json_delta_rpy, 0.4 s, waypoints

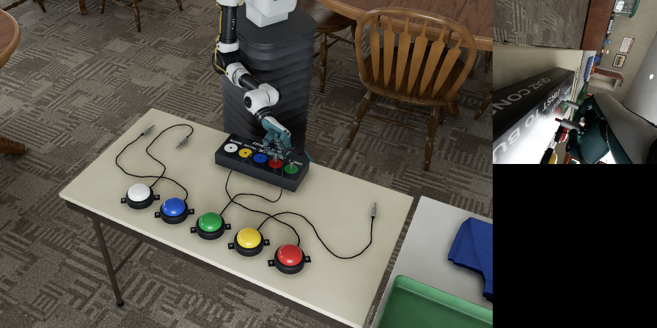R 511 -316 94, 63 -60 -50, 69 72 -1, 3, tips 17 33 107, 19 57 108, 6 45 63, -10 43 56, -21 41 51. Base. Camera 1593 -1109 1315, -62 38 -68, 53 85 0

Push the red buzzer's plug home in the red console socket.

{"arm": {"position": {"x": 0.1, "y": -0.6, "z": -6.0}, "rotation": {"roll": -0.1, "pitch": 0.3, "yaw": 0.0}, "grip": 0.00, "thumb": {"thumb_x": -0.2, "thumb_y": 2.2, "thumb_z": -1.3}, "index": {"index_x": 0.2, "index_y": -3.2, "index_z": -1.2}, "middle": {"middle_x": 0.0, "middle_y": 0.1, "middle_z": 0.0}, "ring": {"ring_x": -0.2, "ring_y": 0.4, "ring_z": -0.3}, "little": {"little_x": 0.7, "little_y": -0.2, "little_z": 0.1}}, "base": {"forward": 0.1, "left": 0.0, "turn_left": 0.0}}
